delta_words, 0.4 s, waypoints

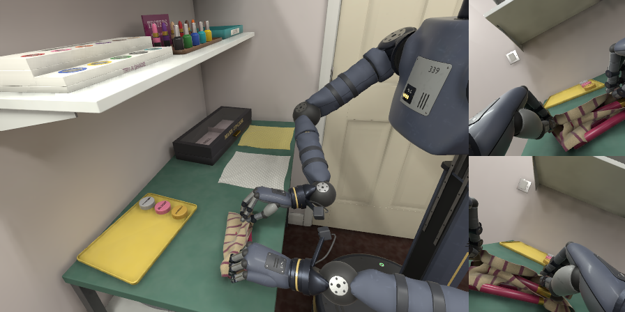R 3 509 523, -70 70 -14, -71 -67 22, 0, tips 14 40 124, 18 52 126, 4 49 126, -12 47 122, -28 49 109. L -21 506 379, -60 71 37, 73 68 -11, 0, tips 16 -39 125, 17 -50 125, 4 -48 126, -13 -47 122, -28 -49 109. Base. Camera 1021, -3 50 87, 100 6 0

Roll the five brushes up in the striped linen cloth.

R left 1 up 2t504524489i501483493m501493497r500500500l500500500 L left 1 up 2t502474489i502514494m500508496r500499500l500500500 B500500500
